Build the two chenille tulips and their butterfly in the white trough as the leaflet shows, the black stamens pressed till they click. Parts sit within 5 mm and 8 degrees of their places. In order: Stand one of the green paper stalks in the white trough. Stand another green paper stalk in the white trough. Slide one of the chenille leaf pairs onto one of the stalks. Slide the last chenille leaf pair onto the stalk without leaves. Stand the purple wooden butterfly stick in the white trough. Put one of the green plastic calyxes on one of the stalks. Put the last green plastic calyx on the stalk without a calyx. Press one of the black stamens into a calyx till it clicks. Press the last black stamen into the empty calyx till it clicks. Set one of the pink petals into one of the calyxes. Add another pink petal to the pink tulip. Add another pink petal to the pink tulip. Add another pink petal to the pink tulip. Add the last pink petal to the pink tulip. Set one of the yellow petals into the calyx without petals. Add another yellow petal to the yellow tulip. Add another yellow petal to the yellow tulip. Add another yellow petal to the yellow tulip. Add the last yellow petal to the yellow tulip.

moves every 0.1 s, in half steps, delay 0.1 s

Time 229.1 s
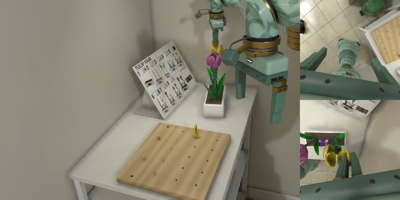C529 R573626624500598522499478598008e636580580 L552590398501600500467501594110e609539354

R500510500
hold
hold
hold
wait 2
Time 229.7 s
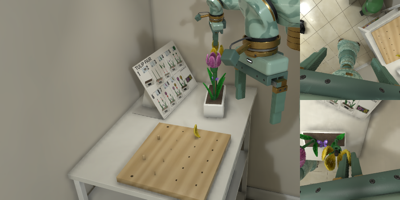C529 R573628624500598522499478598008e636581580 L552590398501600499467501594110e609539354

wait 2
R500500498
R498502498
R499504496500500502500
R497504495
R498504498
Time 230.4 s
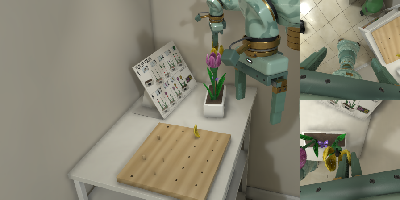C529 R572629624499598522500478598008e637581580 L552590398501600499467501594110e609539354

R500506498
R502508498
R504508499
R504506501
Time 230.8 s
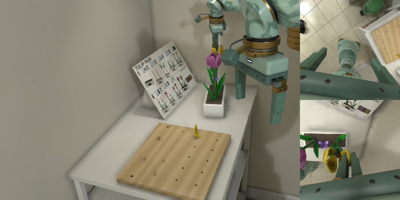C529 R572630623499598522500478598008e637582580 L552590398501600499467501594110e609539354

R502506500
R500508500
R500508500
R500508500
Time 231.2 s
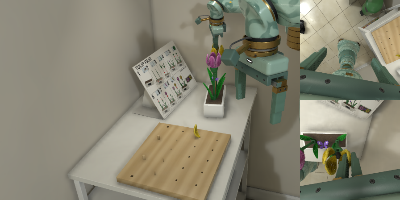C529 R572632623499598521500479598008e637583580 L552590398501600500467501594110e609539354

R500508500
R500508500
R500508500
R502506500
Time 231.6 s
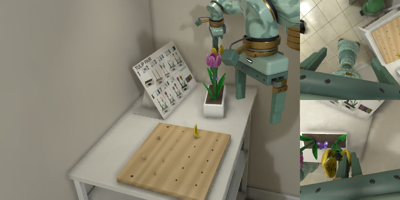C529 R572634623499598521500479598008e637584580 L552590398501600500467501594110e609539354

hold
R500500500
hold
hold
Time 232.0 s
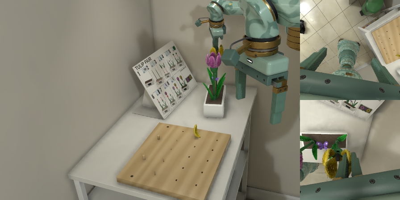C529 R572634623499598521500479598008e637584580 L552590398501600500467501594110e609539354

hold
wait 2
R502500500500500500514
hold
hold
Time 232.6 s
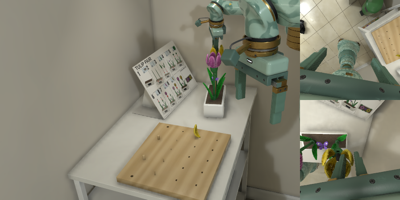C529 R572635624499598521500479598022e637584580 L552590398501600500467501594110e609539354

R500498498
hold
hold
R502496500
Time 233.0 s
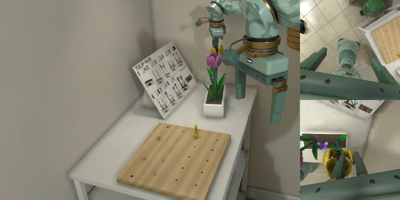C529 R572634623499598521500479598022e637584580 L552590398501600500467501594110e609539354

R501478496
R500454490
R495428483500496500500
R486414473500492500500
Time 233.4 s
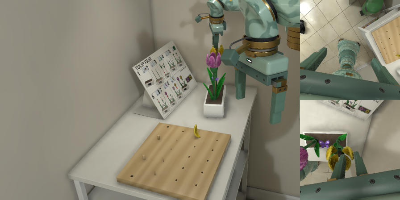C529 R572627622499598522499478598022e638581580 L552590398501600499467501594110e609539354

R463430453500484500500e482472501
R442460435498476500500e471490503
R432492424498468500500e467500505
R433516418498466500503e467508505
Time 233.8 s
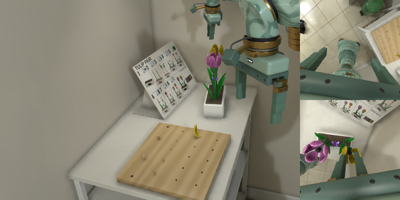C529 R563615611496598521485478596022e634575580 L552590398501600499467501594110e609539354

R438530412498466500500e467516505
R444538413498468500500e465520504
R450546412498468500500e467518503
R456550413500468500500e465520502
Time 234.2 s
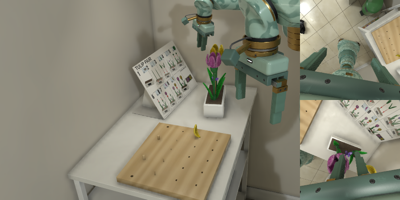C529 R549622592491598519461480590025e626578581 L552590398501600499467501594110e609539354

R460554412500468500500
R464556411498468500500
R472562412498470500500
R476564413498470500500
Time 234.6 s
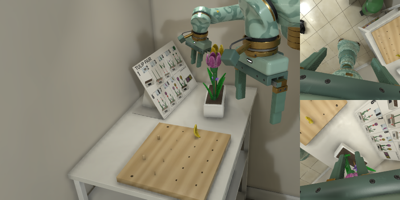C529 R541635572488598516440480578025e618581582 L552590398501600499467501594110e609538354

R480566415500470500500
R484568414500472500500
R488570417498474500500
R492572417498474500500
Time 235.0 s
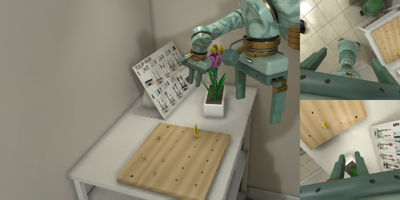C529 R537650553486598512425481563025e608582580 L552590398501600499467501594110e609538354

R495576420500474500500
R497580424500476500500
R498582437500480500500
R500578449500484502500
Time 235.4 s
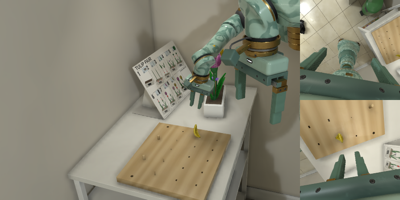C529 R536667536485598510414482548025e595585576 L552590398501600499467501594110e609538354

R503562468498490502500
R502542486
R501520496
hold
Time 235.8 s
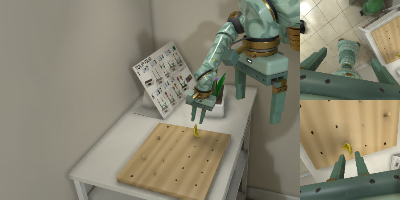C529 R536679530484598508412482543025e587589572 L552590398501600499467501594110e609538354

hold
R498514502
R493532503498502500500
R493540503
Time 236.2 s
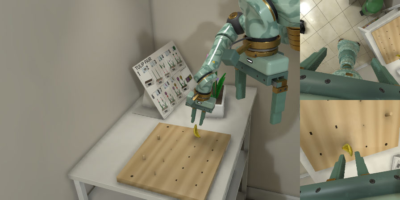C529 R536681530484598507412482544025e586589572 L552590398501600500467501594110e609538354

R493540503498502500500
R496532501
R498520502
R500510500
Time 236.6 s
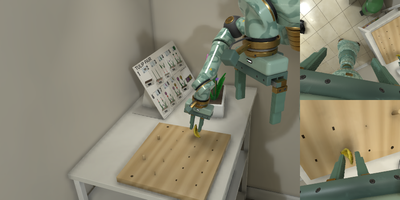C529 R535689530484599506412483545025e582592570 L552590398501600500467501594110e609538354

hold
hold
R500498500500500502483
hold
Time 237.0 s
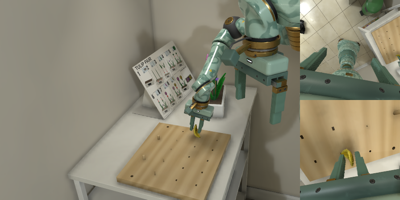C529 R534690530484599506412483545020e582593569 L552590398501600500467501594110e609538354

hold
R500498500500502500497
hold
R500498500500500500500
hold
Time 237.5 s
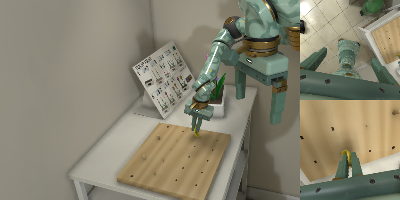C529 R534690530484598506413483546009e582593569 L552590398501600500467501594110e609538354

hold
R502478500
R502454502
R499430516
R499416532500498498500
